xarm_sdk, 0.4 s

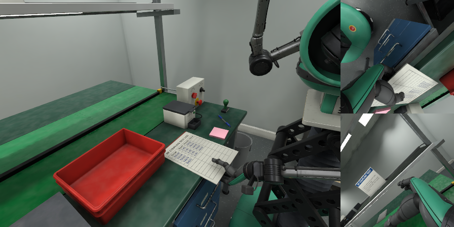R 456 57 1401, 44 89 -6, 90 -44 7, 96, tips 15 -12 123, 21 106 124, 4 106 125, -13 107 122, -28 104 102. L 295 226 763, 98 -21 0, 0 -1 100, 31, tips 15 -23 125, 21 -70 125, 4 -70 125, -12 -71 122, -27 -72 109. Camera 102 727 1300, 54 -68 -48, -80 -59 -7
right.set_servo_cartesian([456.2, 56.8, 1401.1, 129.1, -84.5, 114.7])
right.set_gripper_position(850)
right.move_thumb(15.0, -12.0, 123.1)
right.move_index(21.1, 105.6, 124.2)
right.move_middle(4.0, 106.3, 125.3)
right.move_ring(-12.5, 106.7, 121.6)
right.move_little(-28.1, 104.4, 102.2)
left.set_servo_cartesian([294.8, 225.8, 763.4, 90.1, -0.4, 78.2])
left.set_gripper_position(279)
left.move_thumb(14.7, -23.5, 124.7)
left.move_index(21.0, -69.9, 125.3)
left.move_middle(4.2, -69.9, 125.1)
left.move_ring(-12.3, -70.5, 122.0)
left.move_little(-27.4, -72.3, 109.3)

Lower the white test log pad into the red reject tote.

right.set_servo_cartesian([456.5, 57.3, 1401.1, 129.3, -84.5, 114.5])
left.set_servo_cartesian([295.0, 219.8, 763.1, 90.2, -0.3, 78.0])
left.set_gripper_position(281)
left.move_thumb(14.9, -23.3, 124.4)
left.move_index(20.9, -69.9, 124.9)
left.move_middle(4.2, -69.7, 125.1)
left.move_little(-27.2, -73.0, 109.3)
